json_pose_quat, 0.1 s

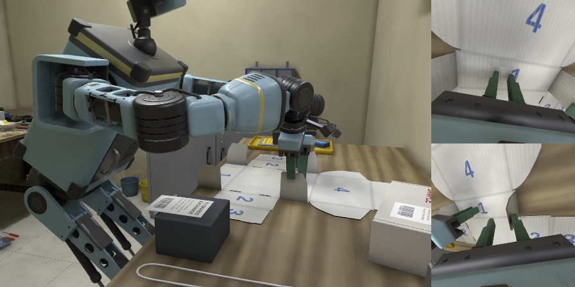R 597 -136 80, 4 34 -94, -11 -93 -34, 36. L 621 -4 18, -2 -21 -98, -12 -97 21, 20. Base. Camera 617 -1002 353, -24 94 -24, 97 25 0
{"right": {"position": [0.597, -0.136, 0.080], "rotation": [0.172, -0.983, 0.058, -0.010], "gripper": 0.036}, "left": {"position": [0.621, -0.004, 0.018], "rotation": [0.106, 0.992, -0.061, -0.005], "gripper": 0.020}, "base": [0.000, 0.000, 0.000]}

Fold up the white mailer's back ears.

{"right": {"position": [0.599, -0.119, 0.069], "rotation": [0.200, -0.978, 0.057, -0.011], "gripper": 0.032}, "left": {"position": [0.620, -0.003, 0.012], "rotation": [0.107, 0.992, -0.061, -0.007]}}
